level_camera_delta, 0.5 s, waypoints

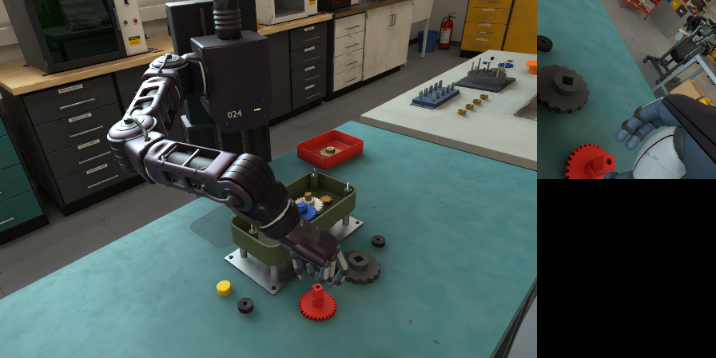R 50 447 447, 0 100 0, 98 0 -21, 30, tips 12 18 104, 20 60 105, 5 61 105, -8 34 55, -18 32 50. Camera 518, -3 51 86, 100 6 0

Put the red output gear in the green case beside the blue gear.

R501536500500500500500t500500500r500500500l500500500
